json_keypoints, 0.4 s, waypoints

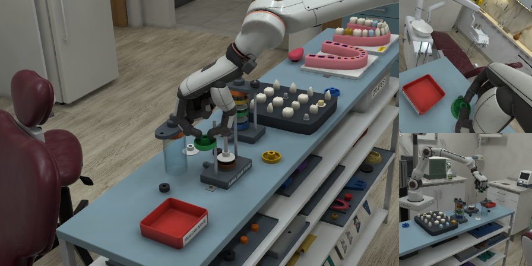R 732 144 177, 0 5 -100, 100 -10 -1, 3, tips 25 48 155, 26 80 157, 9 64 89, -14 61 80, -31 59 72. Base. Camera 558 1311 802, 14 -88 -46, -99 -13 -5
{"arm": {"points": [732.2, 138.8, 296.5, 720.4, 145.6, 176.7, 743.2, 143.4, 176.5], "thumb": [24.5, 47.7, 155.4], "index": [25.7, 80.3, 157.4], "middle": [9.2, 63.5, 88.8], "ring": [-14.1, 60.9, 79.5], "little": [-30.9, 59.2, 72.1]}, "base": [0.0, 0.0, 0.000]}

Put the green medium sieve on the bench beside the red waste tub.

{"arm": {"points": [733.4, 149.7, 205.6, 724.1, 156.8, 85.7, 743.9, 154.3, 85.7], "thumb": [25.5, 55.6, 152.1], "index": [26.7, 72.4, 153.2], "middle": [9.2, 63.6, 88.7], "ring": [-14.7, 60.6, 79.7], "little": [-30.3, 59.1, 71.9]}}
